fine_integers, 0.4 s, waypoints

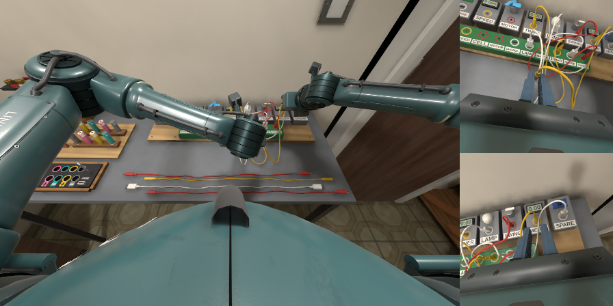R 597 -217 116, 69 -1 -72, 0 -100 2, 18. L 455 -30 114, 71 -1 -70, -1 -100 0, 9. Base. Head 0 52. Camera 104 0 475, 62 0 -79, 0 -100 0
59717,-21736,11609,28950,206,11669,1849,45459,-3021,11389,28931,-156,12040,855,0,0,0,22,9056

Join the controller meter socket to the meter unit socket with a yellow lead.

48337,-24542,13774,28404,5636,6867,1849,54034,-4276,15682,28923,-148,12031,0,-7,4,0,23,9054
